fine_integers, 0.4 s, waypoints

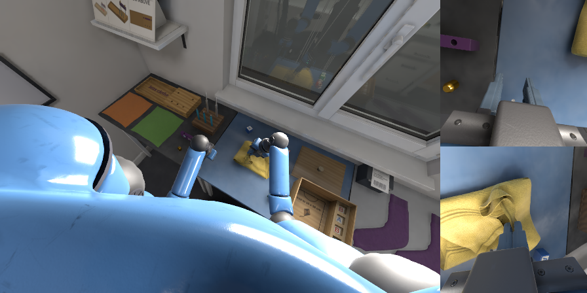R 491 -20 75, 11 38 -92, 22 89 40, 5. L 400 185 64, 23 -6 -97, -24 -97 1, 37. Base. Camera 92 22 805, 45 16 -88, 33 -94 0
49148,-1952,7538,3748,29900,6224,490,40005,18489,6366,30612,-3736,3758,3661,0,0,0

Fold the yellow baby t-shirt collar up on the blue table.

48383,-4909,6942,3602,29645,7006,650,40002,18491,6361,30612,-3736,3759,3661,-4,-9,-1
